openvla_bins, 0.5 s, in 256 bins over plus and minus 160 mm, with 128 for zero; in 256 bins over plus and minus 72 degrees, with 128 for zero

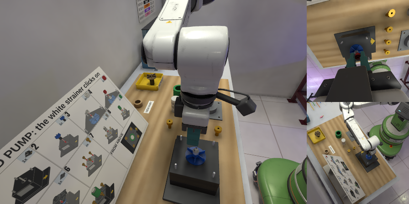R 102 89 392, 9 77 63, 28 -63 72, 18. Base. Camera 494, -10 -77 -63

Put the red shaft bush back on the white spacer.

134 136 127 128 128 128 27 128 128 128
